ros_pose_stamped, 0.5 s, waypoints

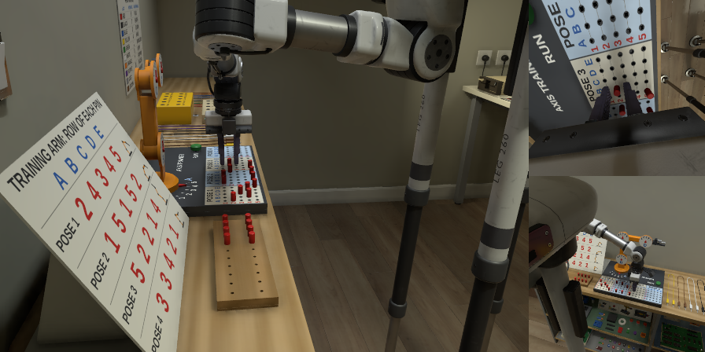R 576 -257 44, 0 -1 -100, -100 0 0, 24. Camera 610 815 430, -11 -92 -37, -99 11 1
pose: {position: {x: 0.5763, y: -0.2574, z: 0.0440}, orientation: {x: 0.707, y: -0.707, z: 0.002, w: 0.003}}
gripper: {position: 0.0237}

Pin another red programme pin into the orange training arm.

pose: {position: {x: 0.5753, y: -0.2512, z: 0.0664}, orientation: {x: 0.707, y: -0.707, z: 0.002, w: 0.004}}
